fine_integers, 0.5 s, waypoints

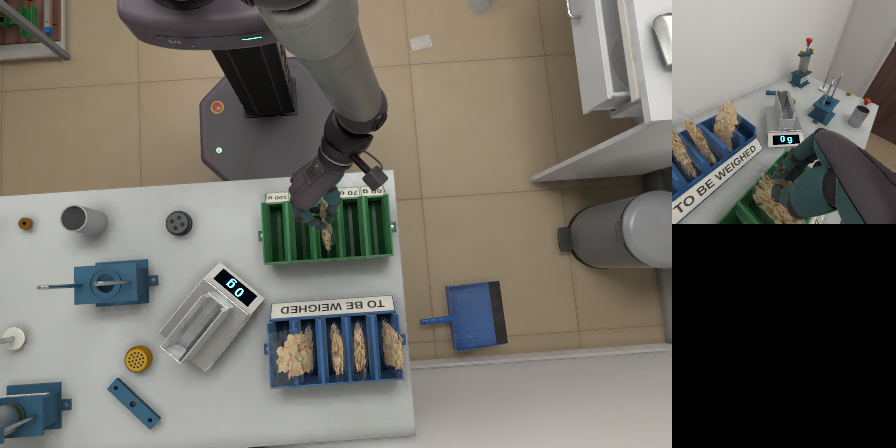R 428 179 225, 43 16 -89, 35 -94 0, 2, tips 15 38 124, 21 53 126, 4 56 124, -13 50 122, -28 51 109. Base. Camera 522 196 1037, -10 1 -99, 6 100 0
42837,17916,22539,-29249,-5336,-7159,170,1494,3810,12405,2113,5322,12569,371,5638,12441,-1298,5010,12198,-2805,5119,10932,0,0,0

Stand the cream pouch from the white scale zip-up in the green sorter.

42835,17904,18136,-29310,-5214,-7149,0,1552,4369,12238,2076,4926,12435,379,5643,12405,-1289,4964,12181,-2794,5163,10932,-7,50,0
